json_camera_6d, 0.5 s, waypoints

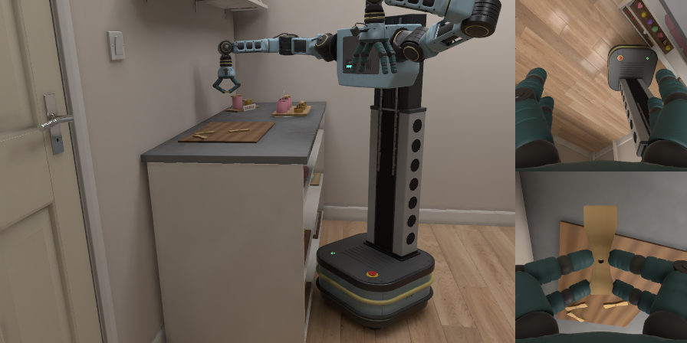R -146 -368 2115, 3 99 17, 100 -4 4, 10, tips 19 -13 108, 19 13 108, -19 18 108, -19 -18 109. L 354 -315 1350, 4 96 27, -53 -21 82, 112, tips 19 66 131, 19 -66 131, -19 -66 131, -19 66 131. Base. Camera 1171, -4 -96 -27
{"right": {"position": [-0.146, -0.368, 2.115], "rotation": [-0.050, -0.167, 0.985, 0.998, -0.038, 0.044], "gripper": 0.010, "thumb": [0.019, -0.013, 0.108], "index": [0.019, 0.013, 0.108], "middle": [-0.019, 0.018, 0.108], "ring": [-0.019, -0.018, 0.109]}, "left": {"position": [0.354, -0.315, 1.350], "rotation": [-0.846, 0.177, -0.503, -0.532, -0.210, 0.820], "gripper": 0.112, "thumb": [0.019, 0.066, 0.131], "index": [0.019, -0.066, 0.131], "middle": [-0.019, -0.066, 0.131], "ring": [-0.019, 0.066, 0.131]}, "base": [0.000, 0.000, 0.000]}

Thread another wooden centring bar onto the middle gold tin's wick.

{"right": {"position": [-0.124, -0.378, 2.149], "rotation": [-0.422, -0.219, 0.880, 0.906, -0.148, 0.397], "gripper": 0.000, "thumb": [0.019, -0.012, 0.107], "index": [0.019, 0.011, 0.106], "middle": [-0.019, 0.013, 0.106], "ring": [-0.019, -0.014, 0.107]}, "left": {"position": [0.354, -0.315, 1.350], "rotation": [-0.846, 0.177, -0.504, -0.532, -0.210, 0.820], "gripper": 0.112, "thumb": [0.019, 0.066, 0.131], "index": [0.019, -0.066, 0.131], "middle": [-0.019, -0.066, 0.131], "ring": [-0.019, 0.066, 0.131]}, "base": [0.000, 0.000, 0.000]}
